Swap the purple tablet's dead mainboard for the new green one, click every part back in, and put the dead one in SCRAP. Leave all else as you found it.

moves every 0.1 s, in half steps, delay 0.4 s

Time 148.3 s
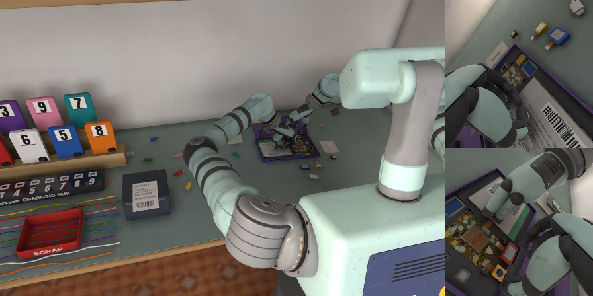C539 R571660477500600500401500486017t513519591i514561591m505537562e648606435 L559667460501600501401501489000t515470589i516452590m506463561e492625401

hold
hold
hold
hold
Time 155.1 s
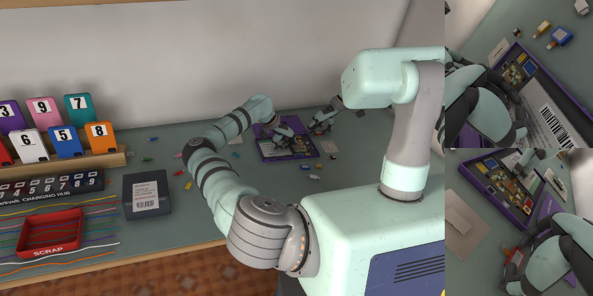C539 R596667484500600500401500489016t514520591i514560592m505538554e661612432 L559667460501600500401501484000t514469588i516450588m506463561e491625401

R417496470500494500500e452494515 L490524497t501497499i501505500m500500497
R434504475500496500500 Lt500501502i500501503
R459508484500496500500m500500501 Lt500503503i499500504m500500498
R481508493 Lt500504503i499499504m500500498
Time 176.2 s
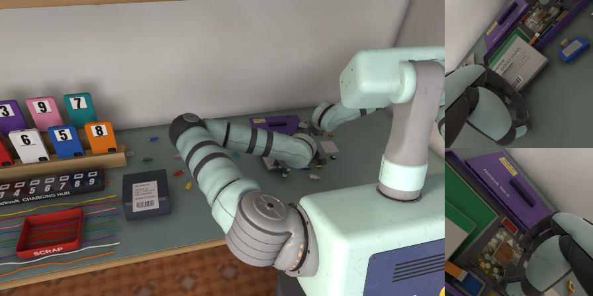C539 R574665464500600500484500599016t514519590i514559591m505537562e644588433 L552667430500600500522500402000t515467590i516458591m505463557e485606399

hold
Ri500501500
Rt500503500i500498500 Lt500498499
Rt500505500i500495500
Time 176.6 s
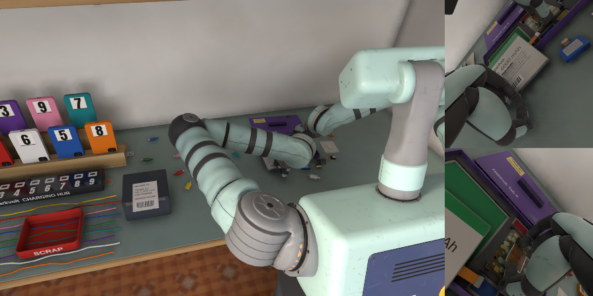C539 R572667464500600500484500599016t514519590i514559591m505537562e643589434 L552667430500600500522500402000t515467590i516458591m505463557e485606399

hold
Rt500499500i500499500
Rt500503498i500497498m500500499 Li500502499
Ri501497498m500500498
Rt500504499i500496499m500500497
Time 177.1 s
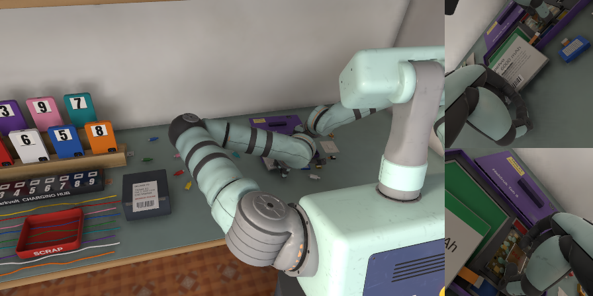C539 R572667464500600500484500599013t514521591i514558592m505537562e643589434 L552667430500600500522500402000t515467590i516458591m505463557e485606399

Ri501496499
Rt501505499i501495499m500500497
Rt501506498i501494498
Rt501507498m500500497
hold
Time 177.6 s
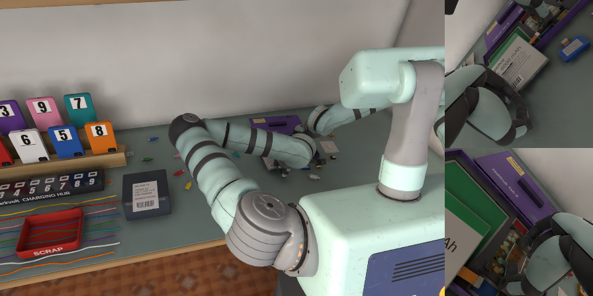C539 R572667464500600500484500599013t514521590i514557591m505537560e643589434 L552667430500600500522500402000t515467590i516458591m505463557e485606399

R501494498t501508497i501492497m500500498 L501494498t500500499i500499500m500500501
R501486498 L501490498t500503500i499494501m500501503
R501474498t501509497i502491497m500501498 L501488498t500505500i499491501m500501504
R502466501t501510496i502491496 L501488496i499492500
R512470522500502500500 L502488494i499495500m500500502
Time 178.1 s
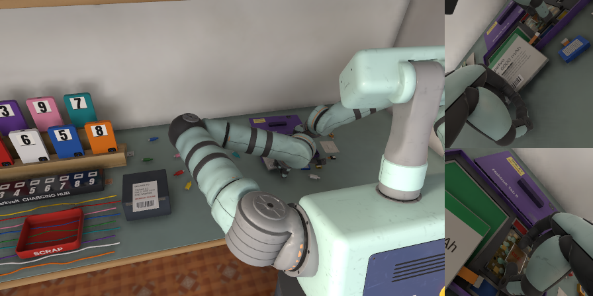C539 R572667464500600500484500599013t514521591i514557591m505537556e643589434 L552667430500600500522500402000t515467590i516458591m505463557e485606399

R522478546 L499486496m500500502
R535488568500502500500m500500498 L501484496
R541494581500504500500 L501482496
R544496585 L501482498
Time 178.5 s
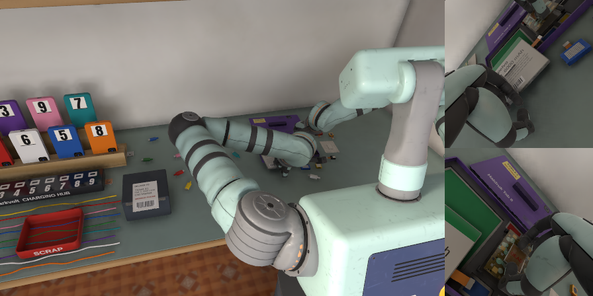C539 R573662465500600500484500599014t515521591i515557592m505538554e645586433 L552665429500600500522500402002t514472590i515449591m505464561e485604399

R542496585502502501500 L500482500
R543496583502504501500 L497488512500496500500
R542496585e492522506 L492494529500490500500
R542498585502504501500 L488496549502486501500
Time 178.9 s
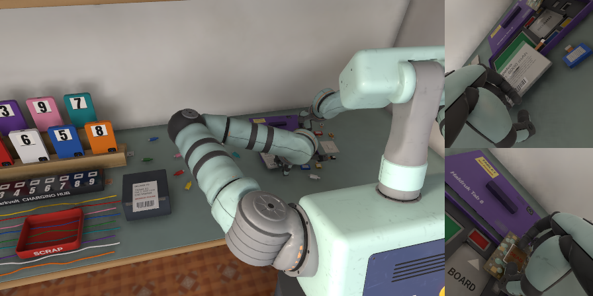C539 R580660481500600499486501599014t515521591i515557592m505538553e650589433 L552662429500600500522500402004t514473590i515448592m505464562e485602399

R539500580 L484496562502482501500
R532512563502502499500 L483496558500482500500
R520524539 L488496542500488500500
R510528517 L493496523502494501500
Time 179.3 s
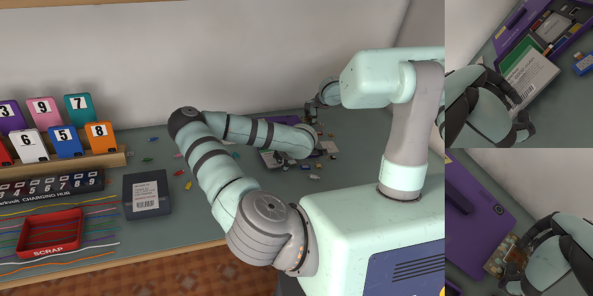C539 R590660500500600499488501599014t515521591i515557592m505538552e649594434 L551661434500600500527500404004t514473590i515448592m505464562e485601399

R501528502
R499518496
R497508495
hold
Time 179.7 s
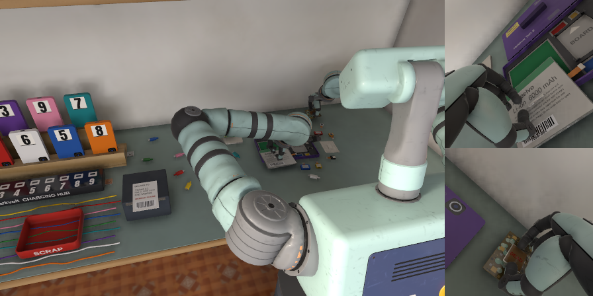C539 R596665513500600499489501599014t515521591i515557592m505538552e646600435 L548660445500600499537499407004t514473590i515448592m505464562e487602400

R499500496
hold
hold
R499498496t500505498i500495498 L500498479500504500500
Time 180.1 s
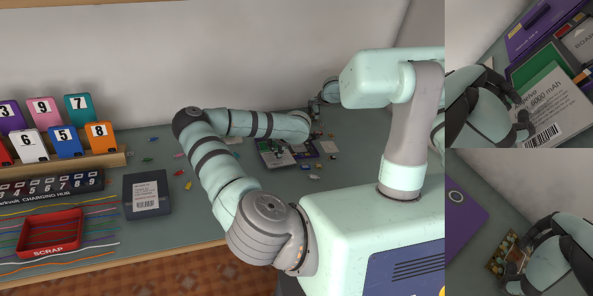C539 R596668513500600500490500599014t515521591i515557591m505538552e646602436 L548660446500600500537500407004t514473590i515448592m505464562e487602400

R499496496t500500501i500499500 L499498460500510500500
R499494496t500499500i500501500 L500496444500514500500
R499490496t500498500i500502500 L500496435500516500500
R501480496t500497500i500503500 L501496440500516500500
R501472498t499497500i499503500m500499504 L499496452498512499500
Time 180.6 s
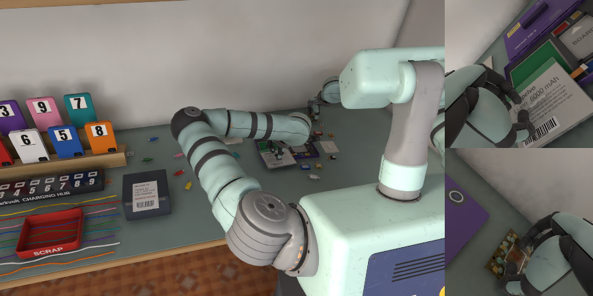C539 R596668513500600500489500599014t515521591i515557591m505538552e646602436 L548661440500600500533500406004t514473590i515448592m505464562e485602399

R501468498m500500505 L499498473
R501468496m500500506
R499478496m500500505
R499490498m500500504 L501496498
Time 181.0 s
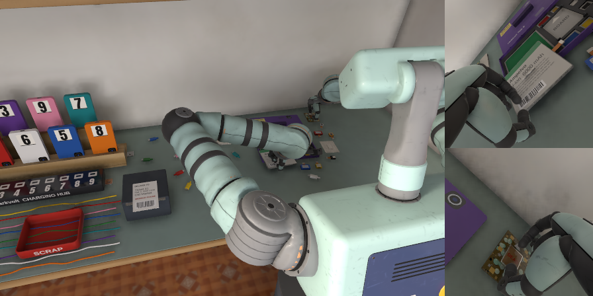C539 R595665513500600500489500599018t515518591i515560591m505537553e646600435 L548660430500600500523500403004t514473590i515448592m505464562e481601397

Rm500499503
hold
B500501500
Rm500500501 B500508500
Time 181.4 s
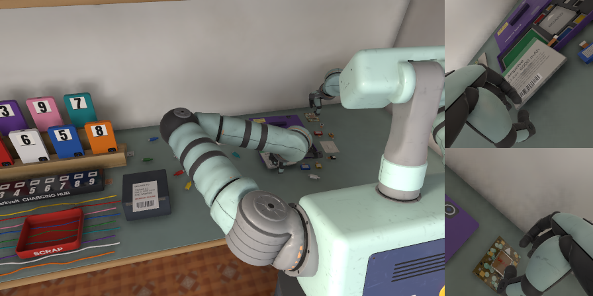C539 R596661513500600500489500599019t514518591i514561591m505537560e647598435 L548660429500600500523500403004t514473590i515448592m505464562e481601397

B500522500
B500538501
L487498494 B500549502
B499554502
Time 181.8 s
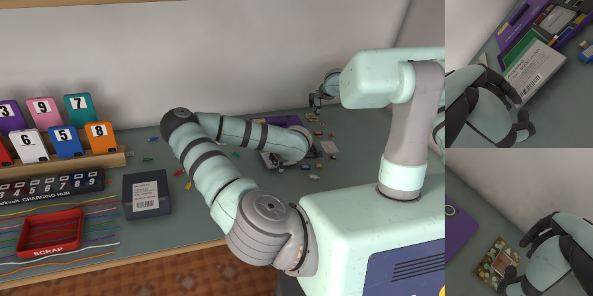C539 R595661513500600500489500599018t514518591i514561591m505536562e645599435 L548660429500600499523500403004t514473590i515448592m505464562e480600396

B499553502
B500547501
B500536501
B500522501
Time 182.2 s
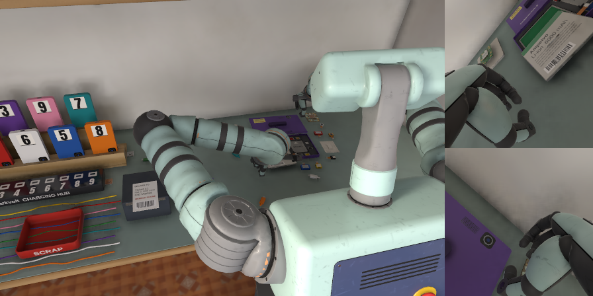C539 R573661508501600500489500599018t514518591i514561591m505536562e625598430 L527660423501600500524500403004t514473590i515448592m505464562e460600391

hold
hold
hold
hold
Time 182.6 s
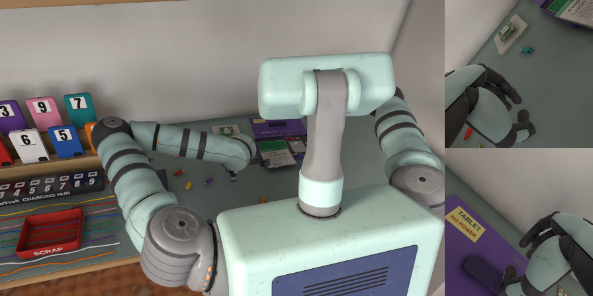C539 R557661504501600500489500599018t514518591i514561591m505536562e610599427 L510661419501600500524499403004t514473590i515448592m505464562e445600387

R495494496500500500500
hold
R499496496
hold
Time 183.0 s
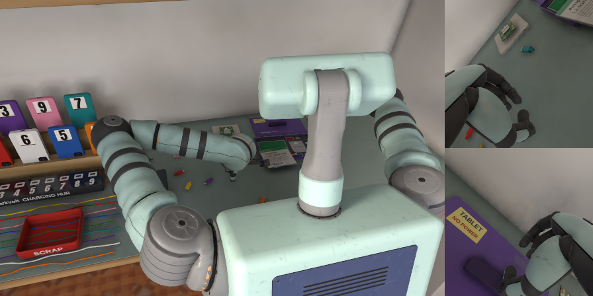C539 R559661504500600500489500599018t514518591i514561591m505536562e610599427 L512660420500600500524500403004t514473590i515448592m505464562e444600387

hold
hold
R491490493
R482484489
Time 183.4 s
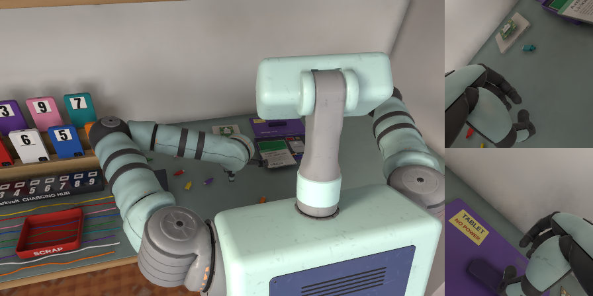C539 R558661504500600500489500599018t514518591i514561591m505536562e610599427 L511660419500600500524500403004t514473590i515448592m505464562e444600387

R459488476
R436494463500498500500
R419496456
R408498451500498500500
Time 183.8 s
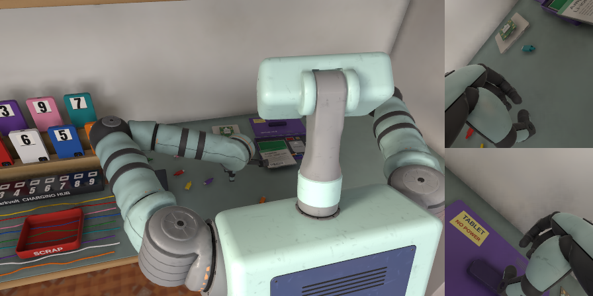C539 R556660503500600500489500599018t514518591i514561591m505536562e609598427 L511660419500600500524500403004t514473590i515448592m505464562e444600387

R404498450500498500500e435498500
R405496448500496500500e432496497
R412496452e433502495
R419496456e435506494
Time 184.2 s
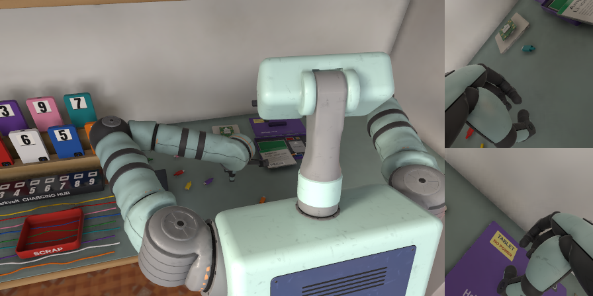C539 R537659493500600500487500599018t514518591i514561591m505536562e601596427 L511660419500600500524500403004t514473590i515448592m505464562e444600387

R436498463e446508493
R453496474501498502500
R477496485
hold
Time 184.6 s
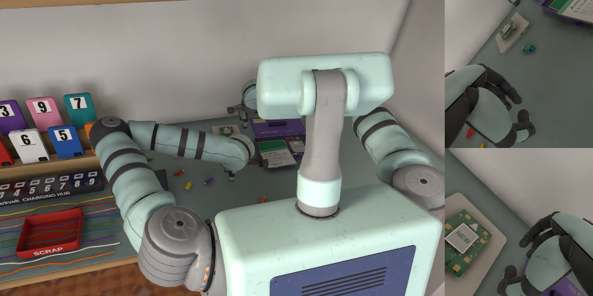C539 R520659484501600500486500599018t514518591i514561591m505536562e587595426 L511660419500600500524500403004t514473590i515448592m505464562e444600387

hold
hold
R492504498t500501500
R482514497i500499500
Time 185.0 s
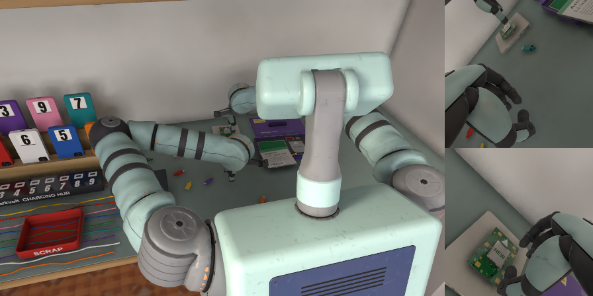C539 R513659481500600500485500599018t514518591i514561591m505536562e583595425 L511660419500600500524500403004t514473590i515448592m505464562e444600387

R482518497
R488518497501498498500
R497512497
R501506498500500500500
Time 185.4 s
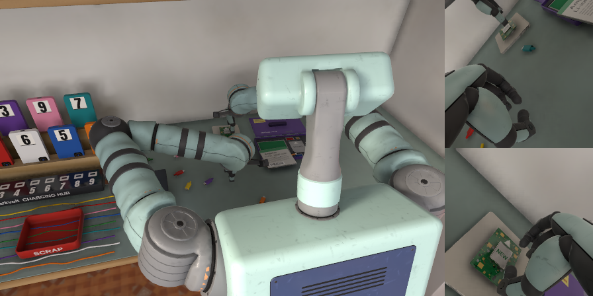C539 R511661481500600500485500599018t514518591i514561591m505536562e580597425 L511660419500600500524500403004t514473590i515448592m505464562e444600387

hold
hold
hold
Rt500505500i500495501
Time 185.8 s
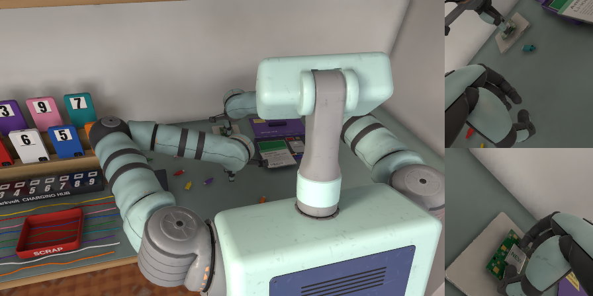C539 R510665481501600500484500599017t514518591i514560591m505536562e578600424 L511660419500600500524500403004t514473590i515448592m505464562e444600387

hold
Ri501495500
Rt500500499i500498499
Rt500502498i501496498m500500499
Rm500500498
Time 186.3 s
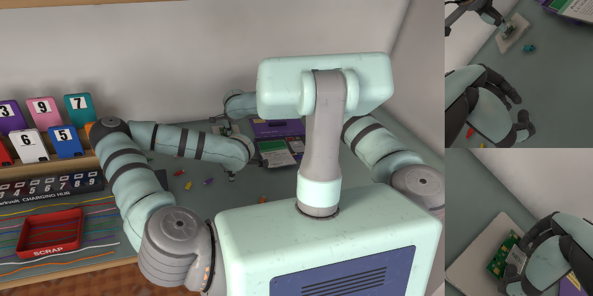C539 R510665481500600500484500599014t514521591i514557592m505536562e578600424 L511660419500600500524500403004t514473590i515448592m505464562e444600387

Rt501504499i501496499m500500497
Ri501495498
Rt501505498i501494498m500500497
Rt501506498i501493497
hold
